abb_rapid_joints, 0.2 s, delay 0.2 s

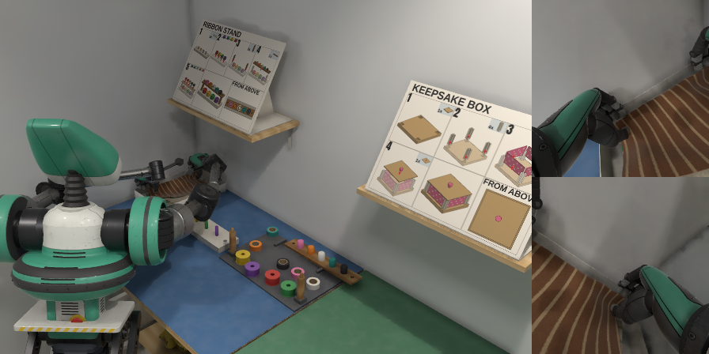R joints 93 25 -63 29 116 -36 -63, 847 -229 41, 44 22 -87, 71 52 48, 23, tips 15 28 124, 21 65 126, 4 66 125, -12 66 122, -28 68 109. L joints 104 -11 -95 49 36 -86 106, 714 -81 45, 32 3 -95, -75 -60 -27, 22, tips 15 -28 124, 21 -65 126, 4 -66 125, -13 -66 122, -27 -68 109. Torso joints 112. Base. Camera -1283 -538 1165, 88 1 -47, 1 -100 1
T_ROB_R: MoveAbsJ [92.6,24.8,-62.7,29.3,116.5,-36.2,-62.9], vmax, fine, tool0;
T_ROB_R: g_MoveTo 22.8;
T_ROB_R: Set_thumb [15.4,27.7,124.5];
T_ROB_R: Set_index [20.9,65.4,125.6];
T_ROB_R: Set_middle [4.2,65.6,125.5];
T_ROB_R: Set_ring [-12.3,65.8,121.7];
T_ROB_R: Set_little [-27.8,67.6,109.0];
T_ROB_L: MoveAbsJ [104.3,-11.5,-94.7,49.1,35.7,-85.9,106.2], vmax, fine, tool0;
T_ROB_L: g_MoveTo 22.1;
T_ROB_L: Set_thumb [15.1,-28.4,123.9];
T_ROB_L: Set_index [21.0,-65.5,125.8];
T_ROB_L: Set_middle [4.0,-65.6,125.0];
T_ROB_L: Set_ring [-12.6,-66.0,121.7];
T_ROB_L: Set_little [-27.3,-67.9,109.2];
Set_torso [112.3];
Set_base [0.0,0.0,0.0];

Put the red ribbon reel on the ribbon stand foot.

T_ROB_R: MoveAbsJ [93.8,26.4,-64.7,31.9,116.1,-36.1,-60.0], vmax, fine, tool0;
T_ROB_R: Set_thumb [15.3,27.8,124.5];
T_ROB_R: Set_index [20.9,66.2,125.8];
T_ROB_R: Set_middle [4.1,65.1,125.7];
T_ROB_R: Set_ring [-12.6,66.4,121.2];
T_ROB_R: Set_little [-27.0,67.4,108.7];
T_ROB_L: MoveAbsJ [105.4,-11.0,-93.7,50.2,36.0,-87.1,105.4], vmax, fine, tool0;
T_ROB_L: g_MoveTo 22.3;
T_ROB_L: Set_thumb [15.0,-28.4,123.9];
T_ROB_L: Set_index [21.2,-65.3,125.2];
T_ROB_L: Set_middle [3.9,-66.4,125.4];
T_ROB_L: Set_ring [-12.7,-66.1,121.7];
T_ROB_L: Set_little [-27.2,-68.1,109.3];
Set_base [0.1,0.1,0.0];
